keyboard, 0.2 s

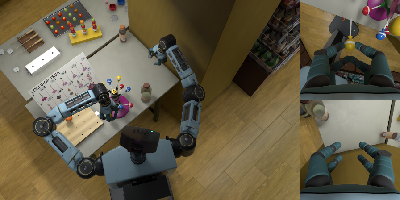R 74 1625 919, -25 96 11, -56 -24 79, 40, tips 18 -28 131, 19 28 131, -19 27 131, -19 -28 131. L -162 1616 553, 17 96 -22, 52 10 85, 18, tips 19 17 129, 19 -18 130, -19 -5 126, -19 4 125. Base. Camera 1897, 2 93 37, 100 -3 0

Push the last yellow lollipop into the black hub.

L> d37 r19 w37 i2 q1 j4 x15
